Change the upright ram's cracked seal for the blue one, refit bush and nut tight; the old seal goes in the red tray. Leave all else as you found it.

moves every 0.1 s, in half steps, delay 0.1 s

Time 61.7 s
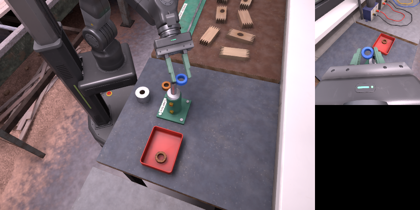C558 R504619347519558421403500476038e429536436

R484508504
R493504504
hold
R500500500
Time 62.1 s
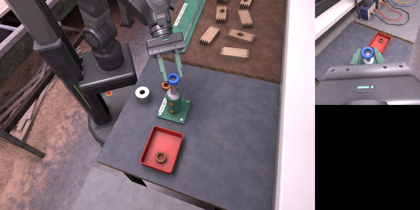C558 R501621348519558421403500476038e428536437

hold
hold
R499506503
R501514502
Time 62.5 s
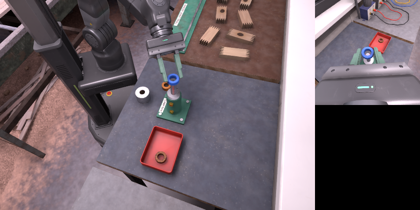C558 R501621348519558421403500476038e429536437

R501522502
R501528502
R499532503
R498538501
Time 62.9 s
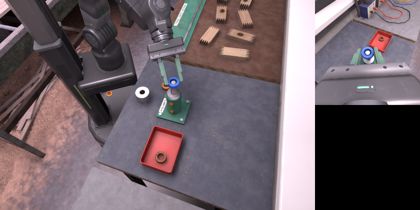C558 R501626348519557420403500477038e432536434

R498546501
R500548500
R500546500
R500542500
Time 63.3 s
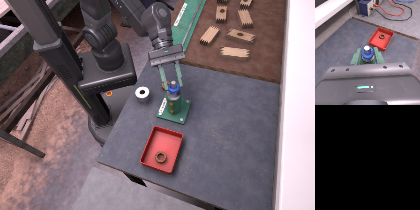C558 R501634348519557420403500477038e437537431

R500532500
R500524500
hold
hold
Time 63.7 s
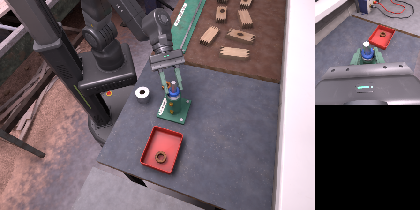C558 R501637348519557420403500476038e438538429

R498508501
R498502501504500500527
hold
hold
hold
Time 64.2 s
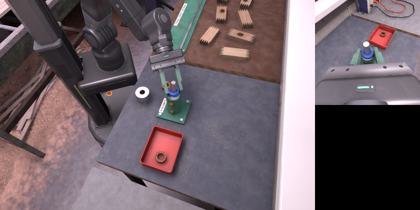C558 R501637348519558421403500476048e438538429

hold
hold
R495502524
R489510545
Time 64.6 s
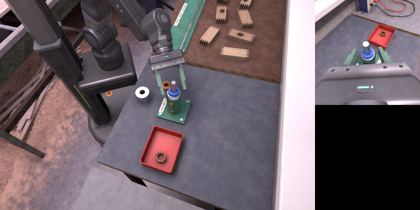C558 R501637348519558421403500476065e438537429

R485526563501498502500
R483546569
R483558569503500501500
R485564563504500500500
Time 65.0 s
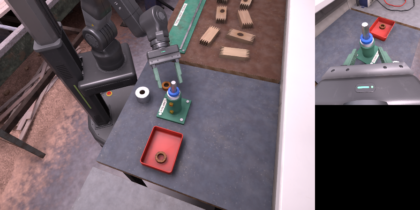C558 R498643360520559421403500476065e438537432

R486560553
R489552545503500501500
R491538533
R493522520
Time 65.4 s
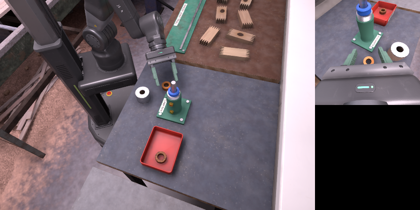C558 R495656373519560423403500476065e446539430

R497512511
R498506505
R499502503
hold
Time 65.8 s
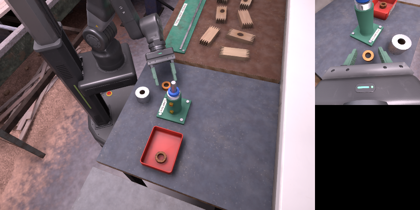C558 R494660375519561423403500476065e450540429

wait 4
R500498500
hold
R500500500
hold
hold
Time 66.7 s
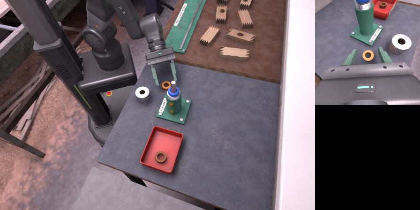C558 R495660375519561423403500476065e450540429

R498520501501500502496
R498538501
R500532500
R498516501
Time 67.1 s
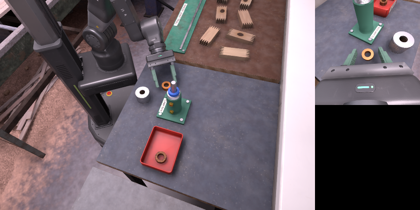C558 R494665375519561423403499476065e457543425

hold
R499500503
hold
R500500500502500499468
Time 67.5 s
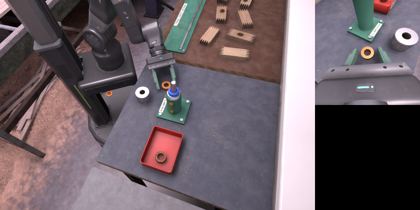C558 R494666375519561423403500476061e458543424

hold
R498498501500500500500
hold
hold
hold
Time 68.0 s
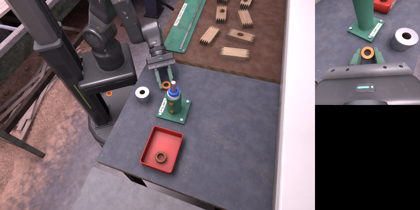C558 R494666375519562423403500476038e457543424

R501476497
R502452495
R502428487
R506414478
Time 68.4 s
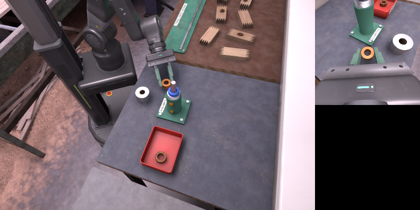C558 R495657373519562424403500476038e446539430

R507408471
R508408468
R509410463
R510414460
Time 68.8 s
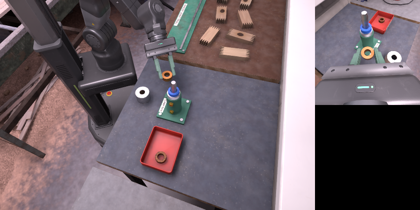C558 R496639367519562424403500476038e432536437

R510418453
R514424447
R515444444
R516468446
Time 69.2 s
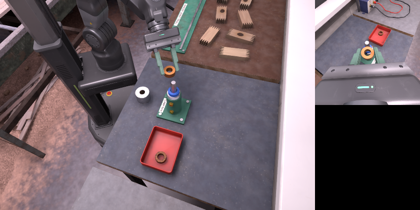C558 R499622356519562424403500476038e424535440

R512490459
R504504475
R502506487
R502502495
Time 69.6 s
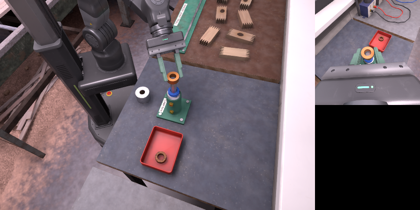C558 R501621348519562424403500476038e428536437

R500500500
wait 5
R499500503
hold
hold
hold
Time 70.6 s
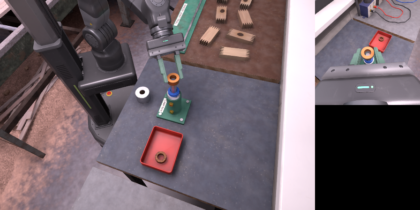C558 R501621348519561423403500476038e429536437

R501504502
R501514502497500499500
R499528503
R499538503500500500500
R498542501
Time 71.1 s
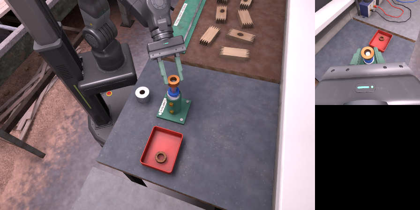C558 R501625348519561423403500476038e431536435

R501542502
R501530502
R498514501
R499504503
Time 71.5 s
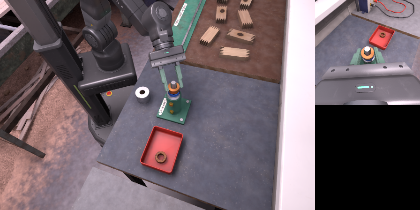C558 R501633348519561423403500476038e436537431

hold
hold
R501498502
hold
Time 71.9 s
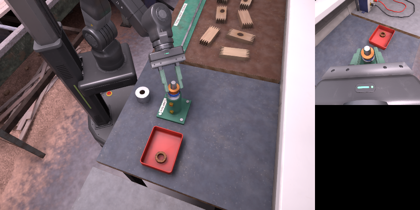C558 R501634348519561423403500476038e436537431

hold
R498498501
R498500501500500500526
hold
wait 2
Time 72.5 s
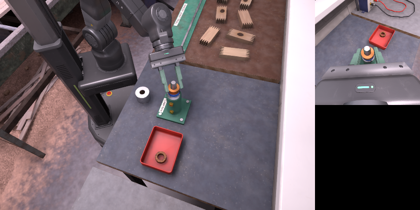C558 R501634348519561423403500476048e436537431

hold
hold
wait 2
R494492522512498505500
R485490543525496509500
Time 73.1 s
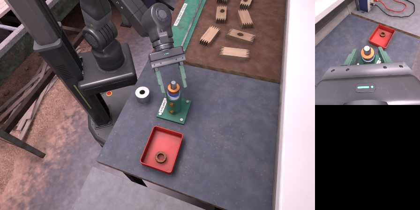C558 R501634348518562424403499476064e436537431

R471504551533496509500
R460522543536496512520
R454532532536494512500
R452538524535494513500
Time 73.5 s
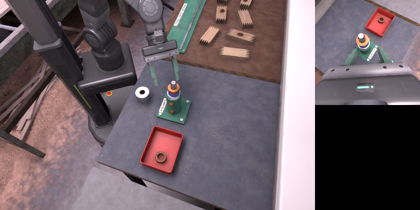C558 R494636357516580442404499472064e428536437

R451540518535496513500
R451540516536496512500
R453540515536496512500
R452540513535494513500
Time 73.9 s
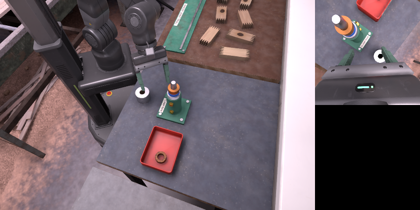C558 R484644361510593466405499468084e428536437

R452538513535494513500
R454534512535494513500
R460526511528496510500
R471518509520498507500
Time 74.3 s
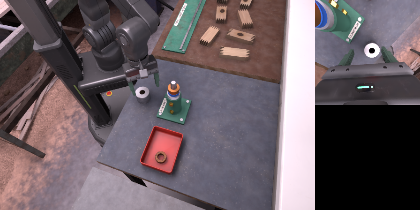C558 R474653364503600492407500464084e432537431

R482510508512498505500
hold
R497500502501500502500
hold
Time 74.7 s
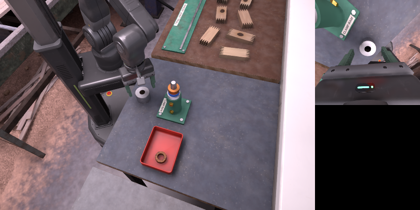C558 R470654365500600499407500463084e434537427

hold
R499520503500500500492
R501540502
R500548500
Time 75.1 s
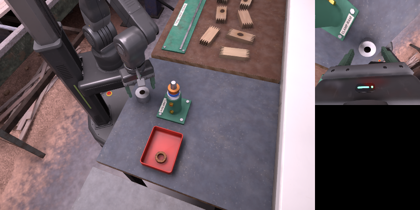C558 R470658365500600500407500463084e435537426

R500546500
R499532503
R501514502
R499504503
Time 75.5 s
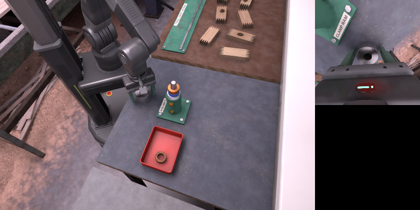C558 R470666365500600500407500463076e441539420

hold
hold
R500498500500500500470
hold
hold
